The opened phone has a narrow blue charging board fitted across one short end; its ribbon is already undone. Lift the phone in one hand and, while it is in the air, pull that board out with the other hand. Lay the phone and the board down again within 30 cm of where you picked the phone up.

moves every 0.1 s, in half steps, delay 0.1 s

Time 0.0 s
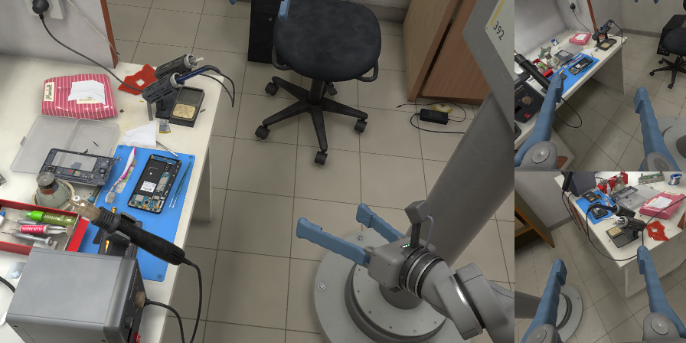C553 R511695513460550423413507549124e621661563 L543684364443542571582536545124e658682302

hold
R497496489
R494492472503498500500
R489484443508496500500
R483474415513494501500
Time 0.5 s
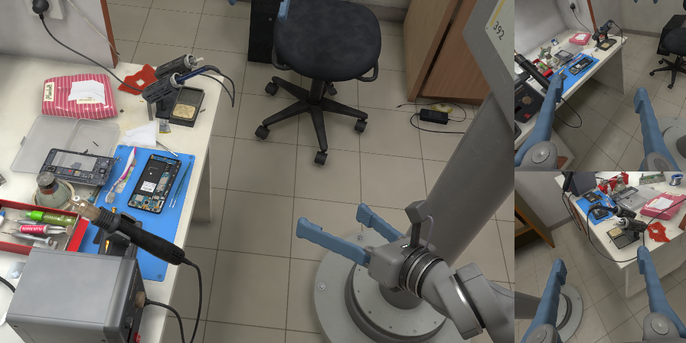C553 R510694510461551423413507549124e619661564 L543684364443542571582536545124e658682302

R477466393517492500500
R474460376518492501462
R473458366518492501500e415486492
R472458361518492501500e404496480
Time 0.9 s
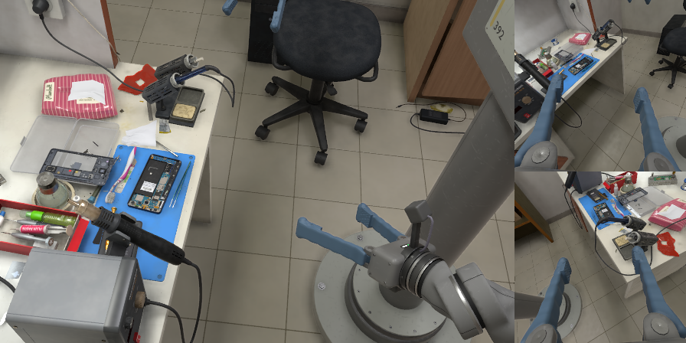C553 R506688489465559427411501545086e609658564 L543684364443542571582536545124e658682302

R472458359520492500500e391508468
R470458360520492500500e381512452
R466468361520492500500e376520438
R459482366518490501500
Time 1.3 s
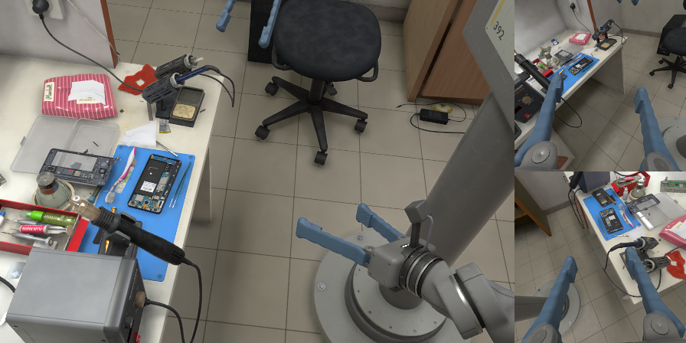C553 R501683467468567433409497540086e592659558 L543684364443542571582536545124e658682302

R449506370518490501500
R439528374520490503500
R432544378521490501500
R429554381521492501500
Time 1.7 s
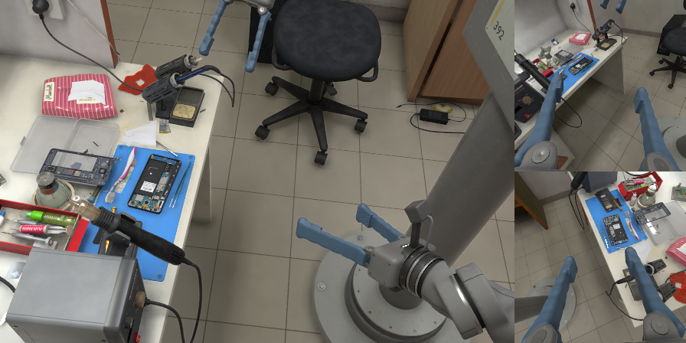C553 R492687447472574438406493535086e572663543 L543684364443542570582536545124e658682302

R428558383520492500500
R428560383521492501500
R428562385518492501500e418504370
R428566388518492501500
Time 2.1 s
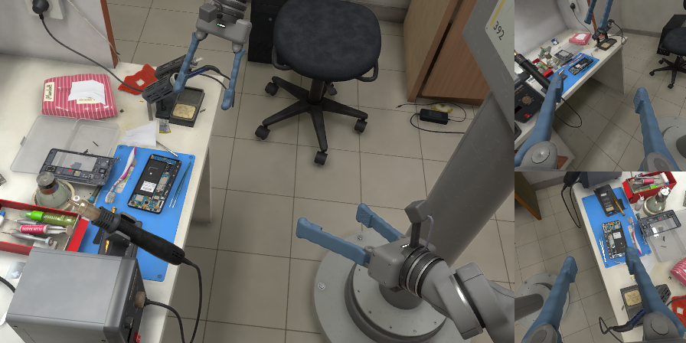C553 R482695431474579445405490530086e557664524 L543684364443542570582536545124e658682302

R429578401516492501500
R432592412514494503500
R435602427511496503500
R439608439510498501500
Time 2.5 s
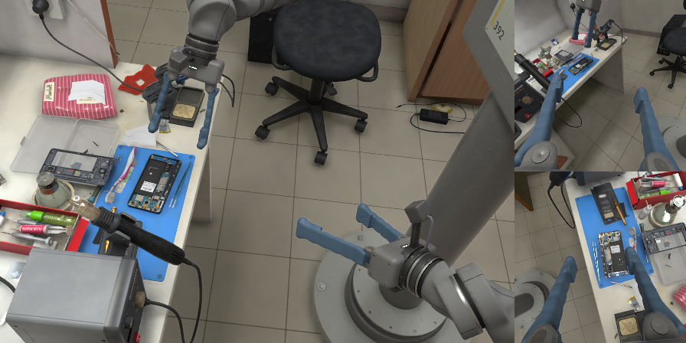C553 R471708416476583450404487525086e548664504 L543684364443542570582536545124e658682302

R448596453507498501500
R460580466
R473554479
R486532489501500501500
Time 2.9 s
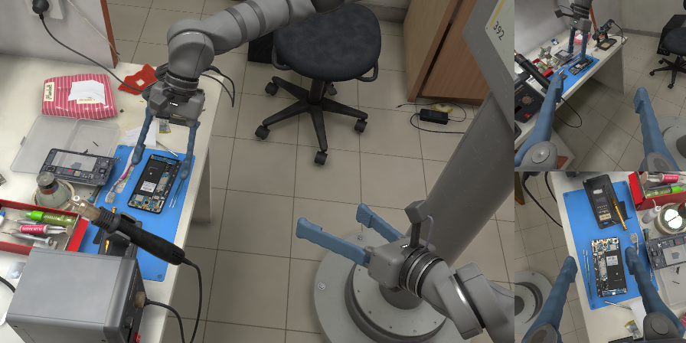C553 R464721410477585453404486523086e546664490 L543684364443542571582536545124e658682302

hold
hold
hold
hold
R492508489
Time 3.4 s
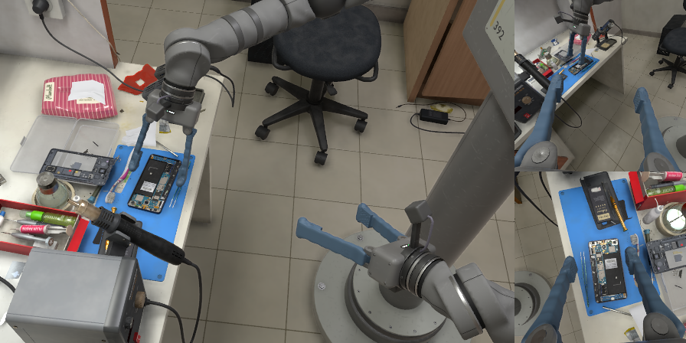C553 R463723409476585453404486523086e546664489 L543684364443542571582536545124e658682302

R482516473500500503500
R469528452500500506500
R462534439503500508500
R465536445
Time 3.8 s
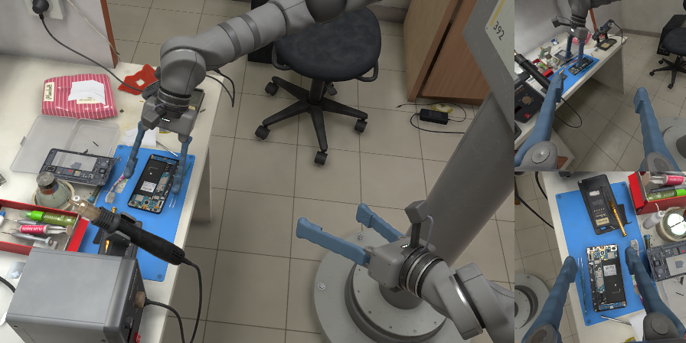C553 R458727402474585453404484523086e545662480 L543684364443542571582536545124e658682302

R472534458501502507500
R483532475
R490532487
R494530494
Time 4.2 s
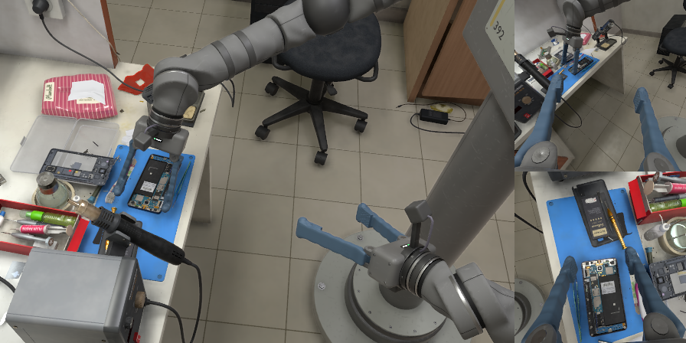C553 R455731398472584453405481523086e544660469 L543684364443542571582536545124e658682302

R497530497501500501500
R499522499
hold
hold
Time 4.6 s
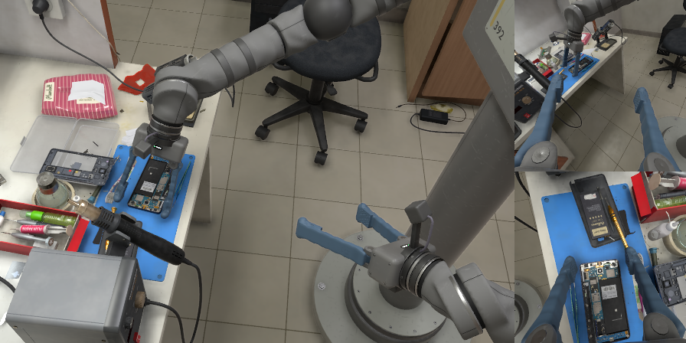C553 R455735397472584454405481523086e545659465 L543684364443542571582536545124e658682302

hold
hold
R496502501
R492500503
R486500506
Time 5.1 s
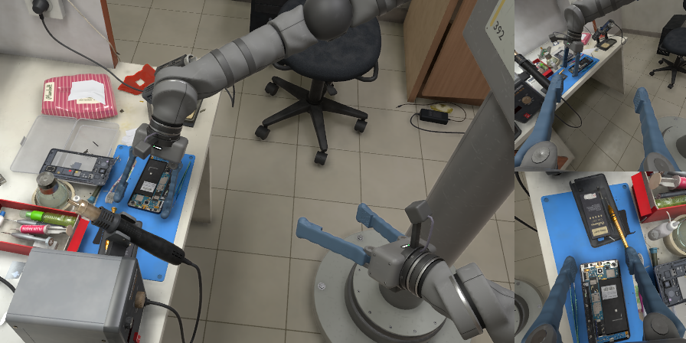C553 R455735397472584454405481523086e545658464 L543684364443542571582536545124e658682302

R484500504
R484500504500500503500
R486498503
hold
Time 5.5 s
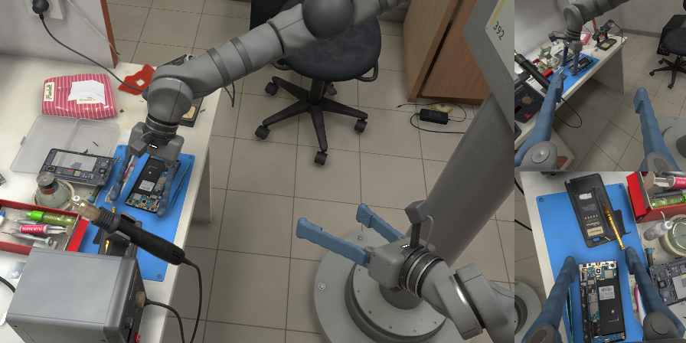C553 R452735398472584454405480523086e544655460 L543684364443542571582536545124e658682302

hold
hold
R500500500
hold
hold
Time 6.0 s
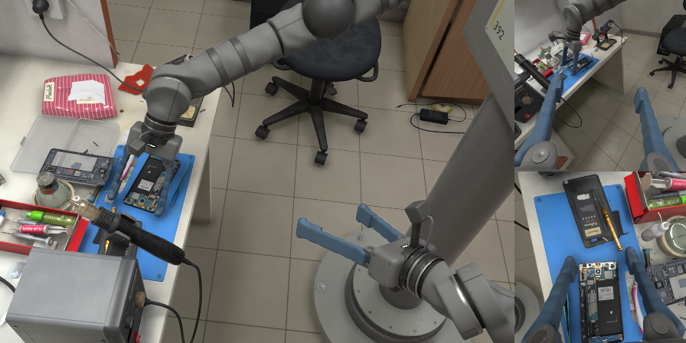C553 R452735398471584454405480523086e544654459 L543684364443542571582536545124e658682302

hold
R500500506500504500500
R504500510500508500494
R507500516500510497500
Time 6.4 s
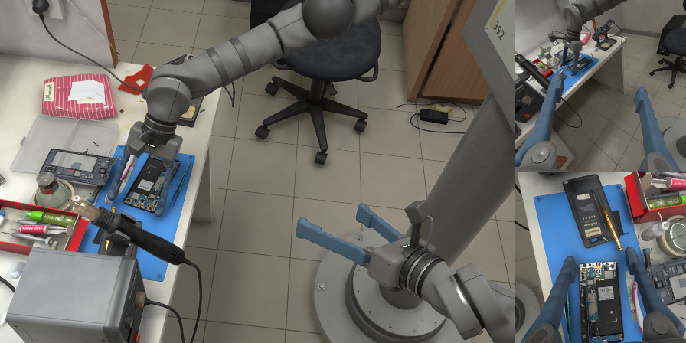C553 R452735399470584454405480525086e544656461 L543684364443542571582536545124e658682302

R510500518500512497500
R511502525499508493500
R514504534496506487500
R516508544494502483500
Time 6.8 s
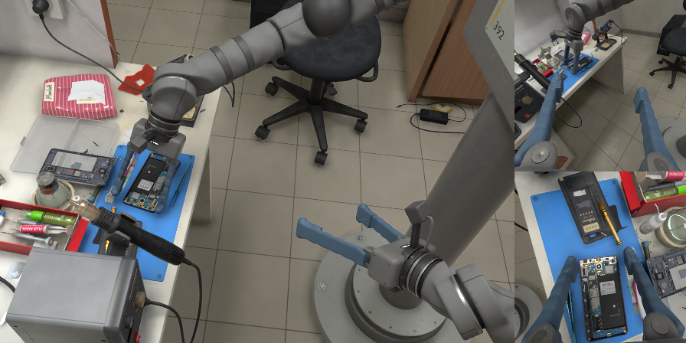C553 R454735402471585456406483530080e545660469 L543684364443542571582536545124e658682302

R517508548492502480500
R517508548492500480500
R516508547493500482500
R513508538496500484500
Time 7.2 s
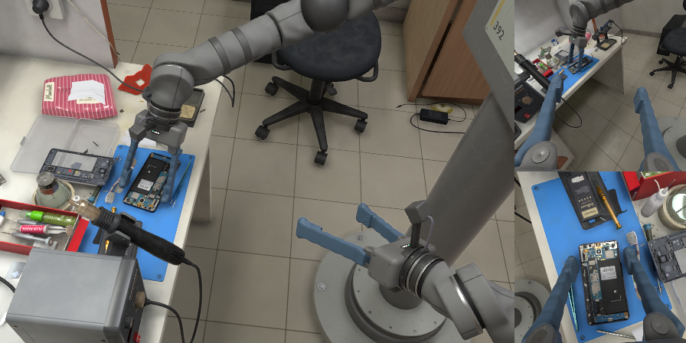C553 R456736410479585452405494531080e544660473 L543684364443542571582536545124e658682302

R510506527496500487500
hold
hold
R503502503
